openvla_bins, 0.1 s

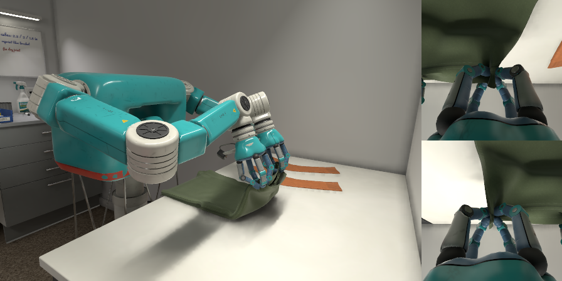R 133 115 692, 33 94 -3, 93 -32 17, 6, tips 0 -10 120, 12 0 119, 0 10 119, -9 0 118. L 212 91 811, 33 94 -3, -15 9 98, 5, tips 0 10 119, 10 0 119, 0 -9 119, -7 0 118. Base. Camera 1177, 2 -98 -21

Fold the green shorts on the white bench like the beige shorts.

124 122 130 126 128 122 0 128 128 128 128 128 128 128 128 128 128 128 128 123 122 129 126 131 124 0 128 128 128 128 128 128 128 128 128 128 128 128 128 128 128
